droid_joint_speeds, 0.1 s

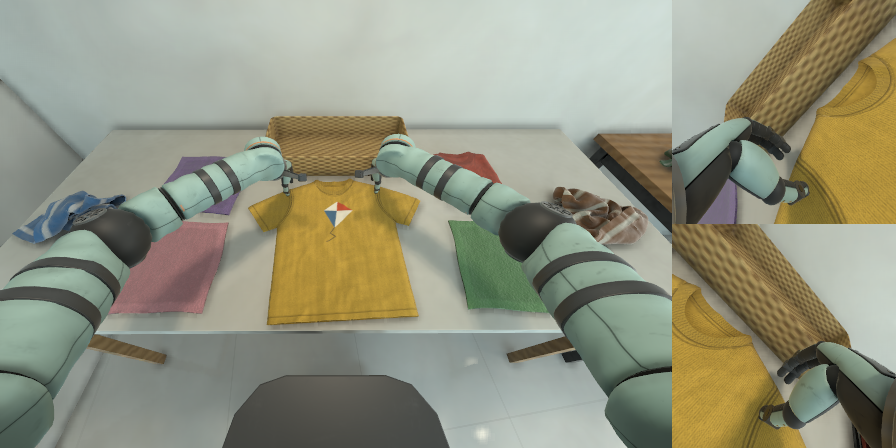R joints 72 29 -60 59 59 -68 70, 685 -118 43, 0 0 -100, 100 0 0, 40, tips 13 13 104, 18 65 105, 4 66 105. L joints 69 35 -59 68 60 -70 71, 670 140 47, 0 0 -100, -100 1 0, 40, tips 13 -13 104, 18 -65 105, 4 -65 105. Torso joints 223. Base. Head 0 45. Camera 153 0 558, 60 0 -80, 0 -100 0

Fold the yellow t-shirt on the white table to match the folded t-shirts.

[-0.03, -0.03, -0.01, -0.04, -0.05, 0.06, -0.01, 0.51, 0.000, 0.000, 0.000, 0.000, 0.000, 0.000, 0.000, 0.000, 0.000, -0.03, -0.02, -0.01, -0.03, -0.05, 0.06, -0.01, 0.51, 0.000, 0.000, 0.000, 0.000, 0.000, 0.000, 0.000, 0.000, 0.000, 0.000, 0.000, 0.000, 0.00, 0.00, 0.00]
